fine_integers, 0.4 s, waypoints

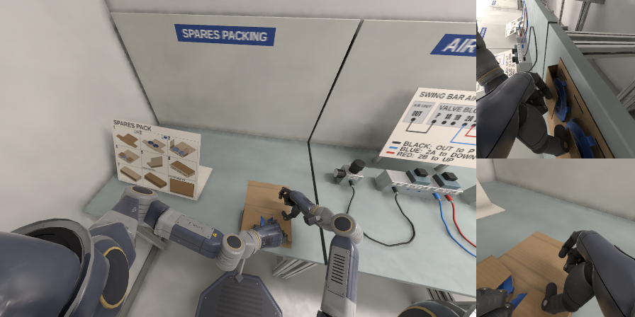R 417 -107 54, 3 57 -82, 96 22 19, 29, tips 16 17 107, 16 78 107, 6 44 74, -10 41 66, -21 39 60. L 334 -71 25, 71 -4 -71, 3 100 -2, 29, tips 16 -16 107, 16 -77 107, 6 -44 75, -10 -40 66, -22 -39 60. Base. Camera 109 13 657, 66 11 -74, 16 -99 0
41737,-10733,5424,-16288,-21808,-7107,2881,1588,1688,10685,1596,7763,10731,624,4374,7418,-998,4051,6605,-2149,3932,6003,33382,-7053,2526,251,23562,-413,2920,1553,-1641,10674,1603,-7745,10679,610,-4378,7463,-967,-4004,6630,-2159,-3913,5981,0,0,0

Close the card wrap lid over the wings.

44242,-10078,6042,-13891,-24969,-6371,2884,1582,1607,10649,1584,7757,10734,625,4375,7429,-1001,4055,6545,-2128,3942,6005,33434,-6943,2045,275,23599,-282,2940,1609,-1647,10674,1601,-7754,10868,611,-4381,7469,-967,-4005,6634,-2059,-3912,5935,-8,2,-6
